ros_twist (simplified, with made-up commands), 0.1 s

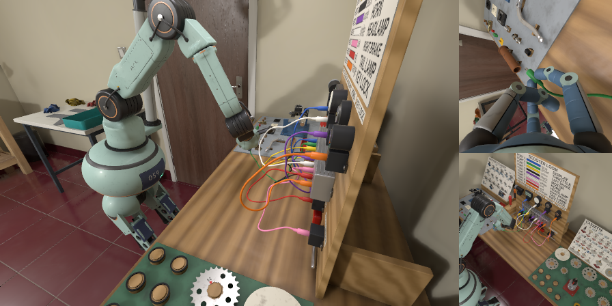R 430 216 904, -5 75 -66, -4 -66 -75, 18, tips 0 28 102, 11 0 143, -12 -1 144. Base. Camera 658 -554 1305, -35 80 -48, 92 38 -4

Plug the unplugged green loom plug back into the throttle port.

twist: {linear: {x: 0.098, y: -0.005, z: 0.192}, angular: {x: 0.30, y: 0.52, z: -1.02}}
gripper: {position: 0.003}
thumb: {thumb_x: 0.000, thumb_y: 0.000, thumb_z: 0.000}
index: {index_x: 0.000, index_y: 0.000, index_z: 0.000}
middle: {middle_x: 0.000, middle_y: 0.000, middle_z: 0.000}
cmd_vel: {linear: {x: 0.000, y: 0.000}, angular: {z: 0.00}}
